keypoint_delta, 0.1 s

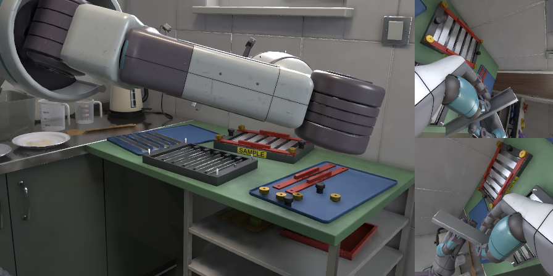R 15 206 1331, -70 3 71, 56 65 52, 24, tips 21 36 153, 30 80 154, 6 81 154. L 25 177 1381, 70 0 -71, -55 -64 -54, 0, tips 21 -48 153, 30 -66 154, 6 -67 154. Base. Camera 477, 1 27 96, 100 -2 0

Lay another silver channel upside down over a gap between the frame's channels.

R500500500508510508492490492t501510498i500495499m500497499 L500500500500500500500500500t500501500i500499500m500499500 B500500500
